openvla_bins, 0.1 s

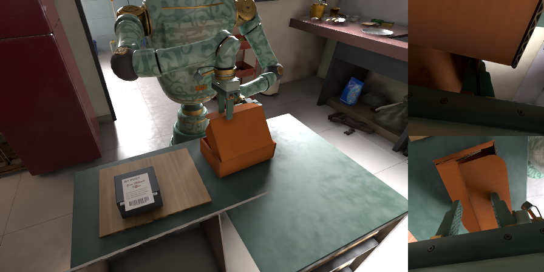R 72 -80 760, 6 86 52, -38 -46 80, 47. L 215 -46 836, 44 61 -66, 90 -27 35, 2. Base. Camera 1412, -2 -79 -61

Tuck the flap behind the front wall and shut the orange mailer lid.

127 129 130 122 130 125 88 128 128 128 128 128 128 1 128 128 128
